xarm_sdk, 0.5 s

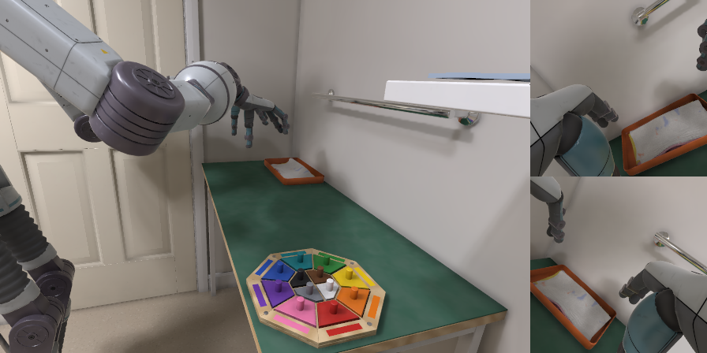R 758 55 936, 28 5 -96, 94 17 29, 119, tips 21 -14 152, 30 129 154, 5 130 155. L 774 272 936, 28 -1 -96, -96 1 -28, 119, tips 22 14 152, 30 -128 154, 5 -130 155. Base. Camera 355 -900 1128, 37 87 -31, 92 -38 3
right.set_servo_cartesian([758.2, 55.5, 936.1, 163.3, -0.1, 100.3])
right.set_gripper_position(850)
right.move_thumb(21.0, -14.0, 151.7)
right.move_index(29.8, 129.1, 153.8)
right.move_middle(5.3, 130.1, 154.5)
left.set_servo_cartesian([774.5, 272.0, 936.4, -163.6, -0.3, -90.7])
left.set_gripper_position(850)
left.move_thumb(21.6, 13.6, 151.9)
left.move_index(29.9, -128.0, 154.1)
left.move_middle(5.4, -130.3, 154.5)
base.move(0.0, 0.0, 0.0)

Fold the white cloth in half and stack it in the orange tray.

right.set_servo_cartesian([731.3, 39.8, 968.9, 166.7, -0.1, 100.3])
right.move_thumb(21.2, -14.3, 152.3)
right.move_index(29.8, 130.0, 153.7)
right.move_middle(5.4, 130.4, 154.5)
left.set_servo_cartesian([750.6, 268.2, 968.8, -166.5, -0.4, -91.4])
left.move_thumb(21.9, 13.9, 152.2)
left.move_index(29.8, -129.4, 154.0)
left.move_middle(5.5, -130.6, 154.5)
base.move(0.0, -0.1, 0.0)
